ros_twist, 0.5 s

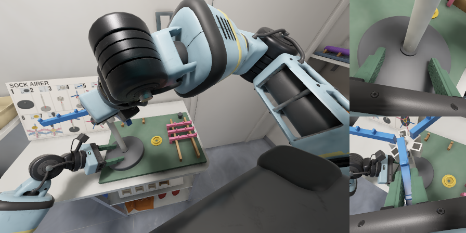R 459 10 327, 63 30 -72, 43 -90 0, 11. L 529 78 60, 24 -78 -58, -96 -29 0, 70. Base. Head -26 43. Camera 177 -36 525, 66 -32 -68, -43 -90 0

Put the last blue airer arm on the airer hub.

right_twist: {linear: {x: 0.005, y: 0.002, z: -0.019}, angular: {x: -0.02, y: 0.01, z: 0.00}}
right_gripper: {position: 0.000}
left_twist: {linear: {x: 0.000, y: 0.000, z: 0.000}, angular: {x: 0.00, y: 0.00, z: 0.00}}
left_gripper: {position: 0.070}
cmd_vel: {linear: {x: 0.000, y: 0.000}, angular: {z: 0.000}}
head: {pan: 0.00, tilt: 0.00}
